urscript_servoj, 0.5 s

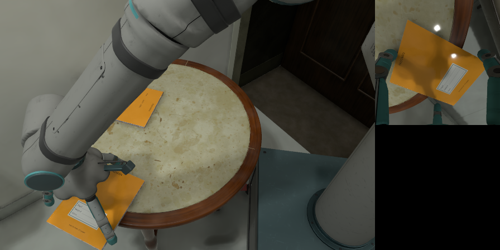R joints -19 75 12 51 -1 42 -51, 672 150 527, -1 -1 -100, 34 94 -1, 184, tips 0 -106 179, 92 53 179, -91 53 179. Camera 404 434 1198, 10 -62 -77, -99 -15 0
servoj([-0.3316, 1.3164, 0.2125, 0.8855, -0.0091, 0.7363, -0.8883])
rq_move(0)
set_thumb([0.000, -0.106, 0.179])
set_index([0.092, 0.053, 0.179])
set_middle([-0.091, 0.053, 0.179])

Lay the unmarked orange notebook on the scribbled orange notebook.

servoj([-0.3521, 1.3712, 0.1822, 0.8187, -0.0045, 0.7746, -0.8814])
set_index([0.091, 0.053, 0.179])
